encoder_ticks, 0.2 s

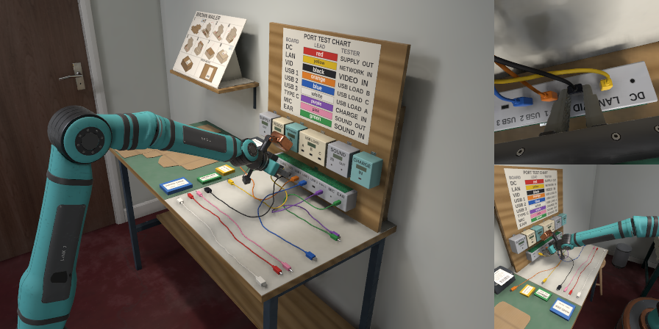R joints -1 15 101 -32 11 35, 956 -8 86, 81 -8 -58, 10 99 0, 19. Base. Camera -30 -951 781, 58 68 -44, 76 -65 -1
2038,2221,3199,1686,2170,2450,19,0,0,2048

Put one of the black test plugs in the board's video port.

2039,2233,3184,1694,2168,2441,0,0,0,2048
